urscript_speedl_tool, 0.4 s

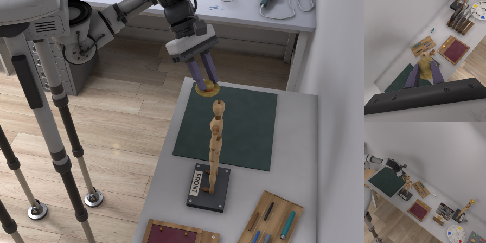R 53 681 746, 37 82 -44, -76 -1 -65, 27. Base. Camera 1098, -1 74 67, 100 1 0

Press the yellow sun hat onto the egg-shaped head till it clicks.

speedl(in_tool([0.056, -0.001, 0.054, 0.00, 0.00, 0.00]), a=5)
rq_move(253)
set_base([0.000, 0.000, 0.000])
